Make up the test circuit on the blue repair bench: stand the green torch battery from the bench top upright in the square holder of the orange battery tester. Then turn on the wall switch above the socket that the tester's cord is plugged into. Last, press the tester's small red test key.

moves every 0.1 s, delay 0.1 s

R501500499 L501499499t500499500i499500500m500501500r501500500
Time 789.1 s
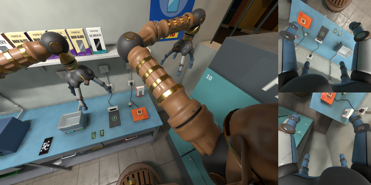C546 R570591411493599508510493599195t500390679i609500679m500609679r391500679e492535343 L427602347511599505501505400195t500610679i610500679m500390679r390500679e342554278

L504504502501499500500t500494500i494500500m500506500r506500500
L508512507501498500500t500488500i488500500m500512500r512500500
R502499499 L512523514502496499500t500489500i488500500m500512500r512500500
L516532522503494499500t500491500i489500500m500511500r511500500
L520538525503494499500t500494500i489500500m500511500r511500500
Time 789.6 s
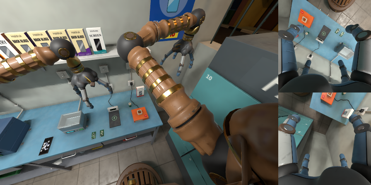C546 R570591411494599508510493599195t500390679i609500679m500609679r391500679e492535344 L431610353511599507505507400175t500597679i597500679m500403679r403500679e344557281

L521541526504494499500t500495500i489500500m500511500r511500500
L521541526504493499500t500495500i489500500m500511500r511500500
L521541526504493499500t500493500i489500500m500511500r511500500
L521541526505493499500t500492500i489500500m500511500r511500500
L521541526505493499500t500491500i488500500m500512500r512500500
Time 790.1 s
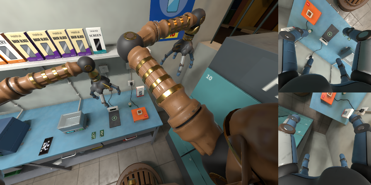C546 R570591411494599508510493599195t500390679i609500679m500609679r391500679e492535343 L441633368512598514518511402148t500587679i580500679m500420679r420500679e351568292

L520541527505493499500t500491500i488500500m500512500r512500500e519531518
L520541527505493498500t500491500i488500500m500512500r512500500e520531517
L520542526505493498500t500491500i488500500m500512500r512500500e521529516
L520541526505493499500t500491500i488500500m500512500r512500500
L520541526505493499500t500490500i488500500m500512500r512500500
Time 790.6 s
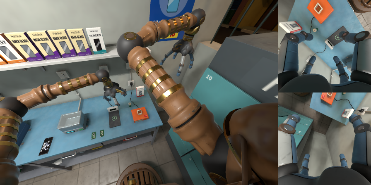C547 R570591411494599508510493599195t500390679i609500679m500609679r391500679e492535343 L452657384512597522532517407116t500573679i562500679m500438679r438500679e362583302

L519542526505493499500t500488500i495500500m500505500r505500500
L518542526505493499500t500488500i494500500m500506500r506500500
L518543525505493499500t500488500e527531511
L517544525505493498500t500497499i493500499m500507499r507500499
L516544525505493498500t500488496i480500494m500520494r520500494
